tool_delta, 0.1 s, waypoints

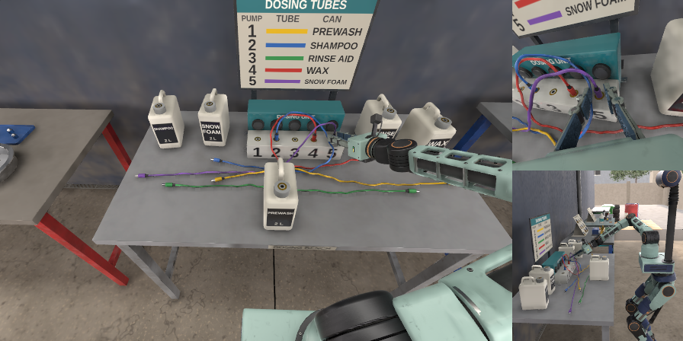R 292 570 662, -29 49 82, 94 0 34, 30. Base. Camera 1450, 0 75 66, 100 0 0

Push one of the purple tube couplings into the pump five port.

R499500500500500500501 B500500500
